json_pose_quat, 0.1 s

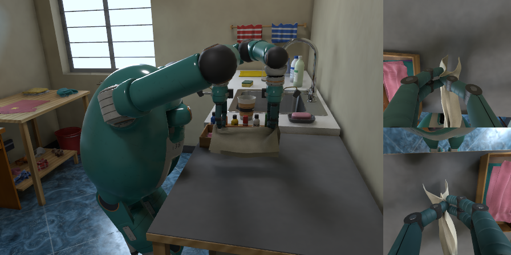R 293 33 152, -1 0 -100, -8 100 0, 0, tips 0 -5 142, 12 6 145, -12 7 145. L 477 52 155, 1 1 -100, 8 -100 -1, 0, tips 0 -5 142, 12 -15 146, -12 -12 143. Base. Camera 517 -970 524, -29 89 -35, 95 30 -4
{"right": {"position": [0.293, 0.033, 0.152], "rotation": [0.003, 0.040, -0.999, -0.001], "gripper": 0.000, "thumb": [0.000, -0.005, 0.142], "index": [0.012, 0.006, 0.145], "middle": [-0.012, 0.007, 0.145]}, "left": {"position": [0.477, 0.052, 0.155], "rotation": [0.003, -0.999, -0.040, -0.004], "gripper": 0.000, "thumb": [0.000, -0.005, 0.142], "index": [0.012, -0.015, 0.146], "middle": [-0.012, -0.012, 0.143]}, "base": [0.000, 0.000, 0.000]}

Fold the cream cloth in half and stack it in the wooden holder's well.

{"right": {"position": [0.293, 0.032, 0.152], "thumb": [0.000, 0.009, 0.135], "index": [0.012, -0.006, 0.139], "middle": [-0.012, -0.005, 0.139]}, "left": {"position": [0.477, 0.051, 0.155], "rotation": [0.004, -0.999, -0.040, -0.005], "thumb": [0.000, -0.018, 0.134], "index": [0.012, 0.003, 0.139], "middle": [-0.012, -0.008, 0.142]}, "base": [-0.003, 0.020, 0.010]}
